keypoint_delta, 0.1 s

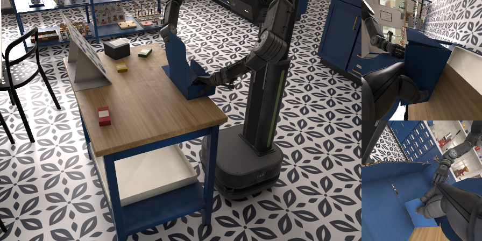R -12 821 1590, -12 97 -19, 64 -7 -77, 0, tips 14 36 104, 17 46 106, 3 43 104, -11 38 101, -24 41 92. L 82 845 1390, -59 79 -17, 40 10 -91, 10, tips 11 -28 104, 17 -51 104, 3 -51 104, -11 -49 102, -23 -51 92. Base. Camera 1651, 0 59 81, 100 0 0

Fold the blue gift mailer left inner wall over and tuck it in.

R498501498498500504503500497t497532480i498471482m501495497r502494497l500501500 L499502498498498497495497506t502501501i500499501m500499501r501498500l500498500 B500500500
